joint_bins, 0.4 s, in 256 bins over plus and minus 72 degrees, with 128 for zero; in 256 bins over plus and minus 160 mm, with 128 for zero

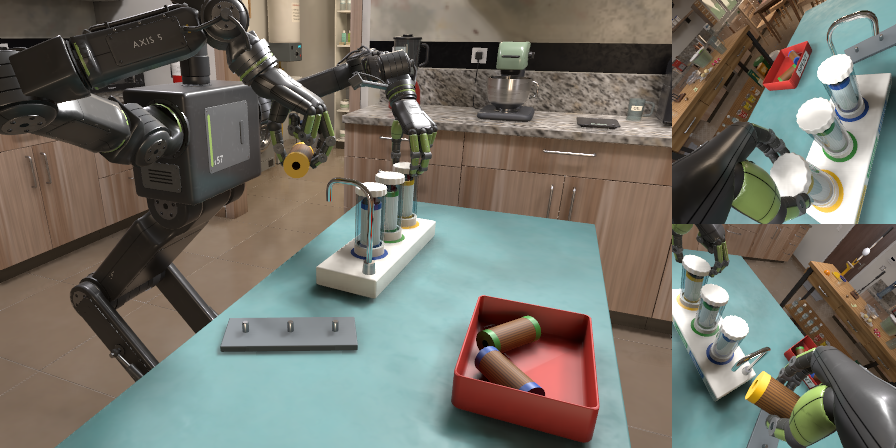R joints 148 68 -118 113 105 -72 22, 424 -270 252, -1 0 -100, 92 38 -1, 31, tips 15 22 124, 24 69 125, 6 68 125, -10 43 56, -22 41 51. L joints 113 38 -99 101 96 -58 23, 504 69 171, -1 0 -100, -74 68 1, 49, tips 23 -16 124, 22 -80 125, 5 -79 125, -10 -43 56, -22 -42 51. Torso joints 341. Base. Camera 781 -960 432, -37 86 -35, 92 40 1

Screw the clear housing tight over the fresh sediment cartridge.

128 128 128 128 128 128 128 44 128 128 128 128 128 128 128 128 128 128 128 128 128 128 128 126 128 130 126 132 128 120 87 125 128 128 128 128 128 128 128 128 128 128 128 128 128 128 128 128 128 128
